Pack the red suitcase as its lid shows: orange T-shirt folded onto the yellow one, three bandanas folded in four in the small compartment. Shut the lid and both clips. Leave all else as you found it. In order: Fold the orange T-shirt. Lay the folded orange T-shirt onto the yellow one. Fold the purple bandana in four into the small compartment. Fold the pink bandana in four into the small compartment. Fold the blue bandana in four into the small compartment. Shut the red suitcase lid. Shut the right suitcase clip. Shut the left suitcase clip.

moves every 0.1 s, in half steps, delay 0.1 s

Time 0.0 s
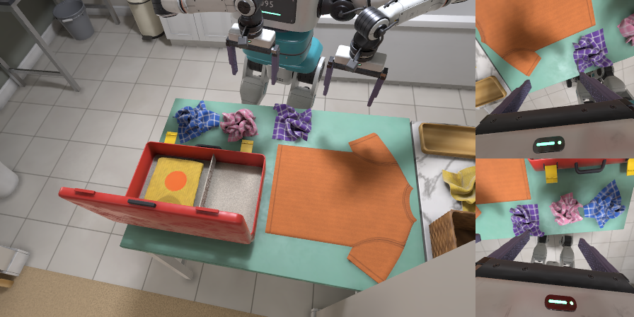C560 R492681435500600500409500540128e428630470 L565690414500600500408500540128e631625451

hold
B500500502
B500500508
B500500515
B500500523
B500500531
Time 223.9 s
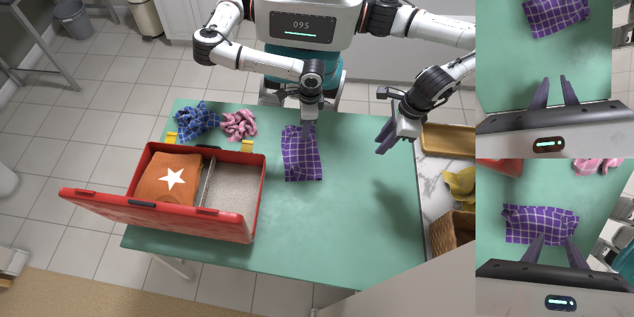C560 R532717402501600500506500600054e461640425 L583698371487599502519500598030e652645412

hold
hold
R495506488500500500510
R493514476
R490520473500498500500
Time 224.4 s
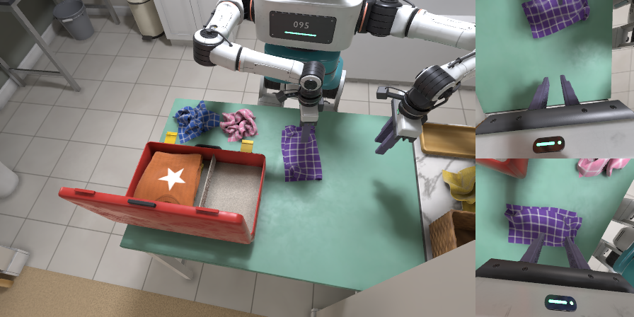C560 R531718400501600500505500600054e461640425 L583698372487599502519500598030e652645412

R490522475500496502500
R491526479
R493528484500498500500
R497530490
R500532494
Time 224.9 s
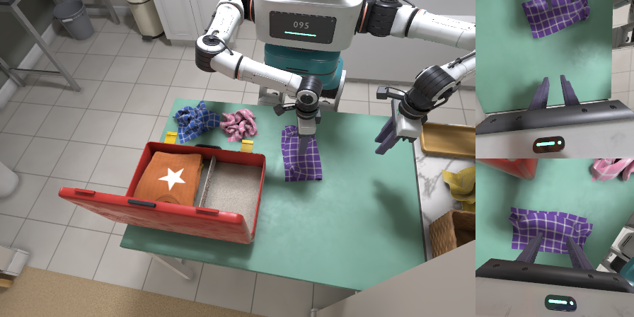C560 R529725394500600500502500600064e462644424 L583698372487599502519500598030e652645412

R500530496
R500528498
R500516500
R500504500
R500500500
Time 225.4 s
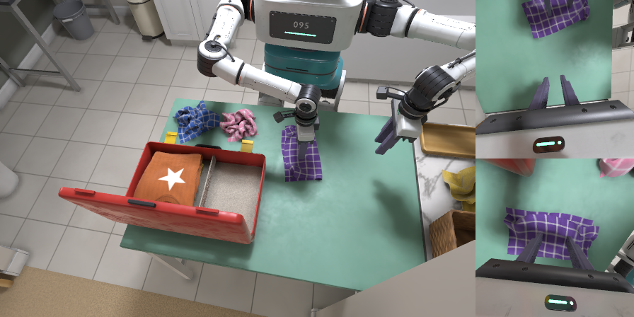C560 R529731393500600500502500600064e462649424 L583698372487599502519500598030e652645412

hold
R500500500500498500500
R500502500
hold
R500504500
hold
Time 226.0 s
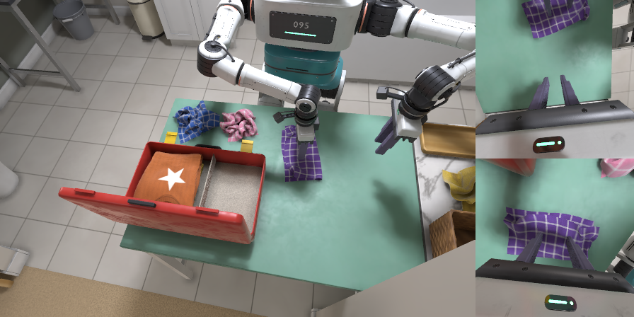C560 R529731393500600500501500600064e462649424 L583698372487599502519500598030e652645412

R500502500
R500502500
R500504500
R500504500500500500495
hold
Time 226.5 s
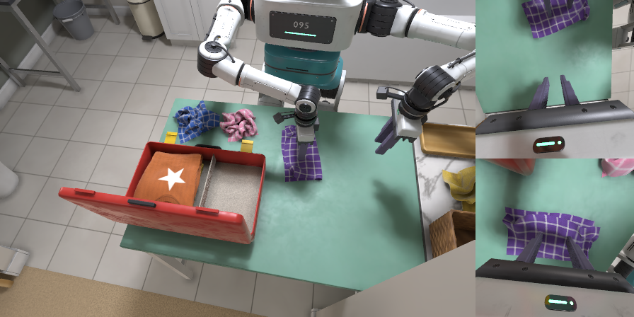C560 R529732393500600500501500600064e462649424 L583698372487599502519500598030e652645412

R500502500500500500493
R500504500
R500504500500500500496
hold
hold
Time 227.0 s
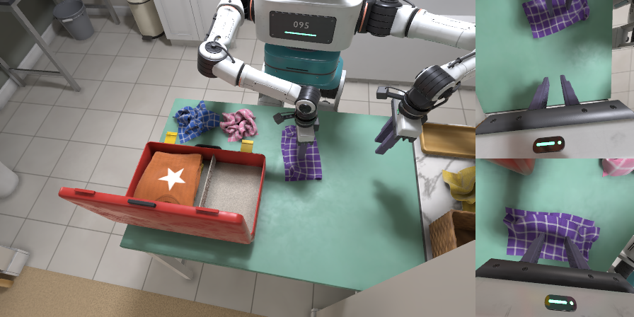C560 R529732393500600500501500600053e462649424 L583698372487599502519500598030e652645412

R500506500
R500506500500500500494
R498504500
R498504500500500500496
hold
R500506500500500502494
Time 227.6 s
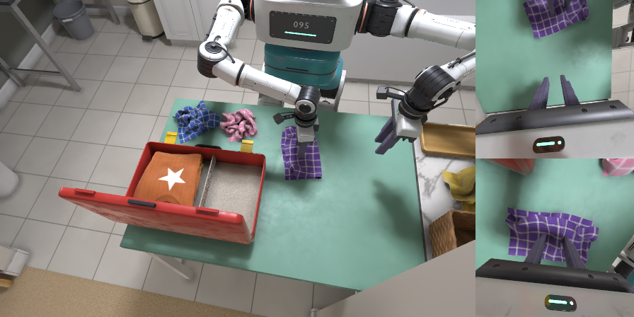C560 R529732393500600500501500600043e462649424 L583698372487599502519500598030e652645412

hold
R498504500500500500495
hold
R498506500500500500495
hold
